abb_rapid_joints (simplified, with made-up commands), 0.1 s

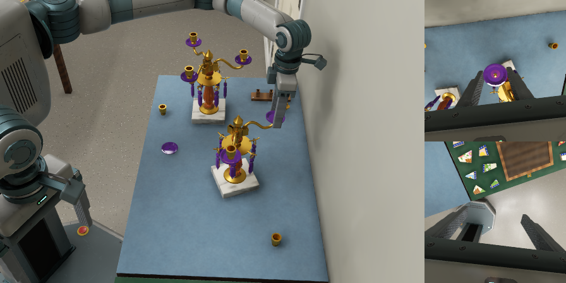R joints 110 47 -87 122 -69 97 -103, 478 -211 1180, 0 0 -100, 0 -100 0, 128. L joints 78 65 -78 92 88 -92 56, 589 483 989, -4 -5 -100, 49 -87 3, 55. Torso joints 762. Base. Camera 893 -414 1821, -35 61 -71, 87 50 0
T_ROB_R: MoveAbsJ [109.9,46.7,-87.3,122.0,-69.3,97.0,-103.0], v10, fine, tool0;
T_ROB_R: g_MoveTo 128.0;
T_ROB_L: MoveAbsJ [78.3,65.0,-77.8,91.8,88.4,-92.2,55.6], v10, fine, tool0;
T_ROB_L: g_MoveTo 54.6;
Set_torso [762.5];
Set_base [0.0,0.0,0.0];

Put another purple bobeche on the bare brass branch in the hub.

T_ROB_L: MoveAbsJ [78.3,64.9,-77.8,91.8,88.5,-92.2,55.6], v10, fine, tool0;
T_ROB_L: g_MoveTo 46.6;
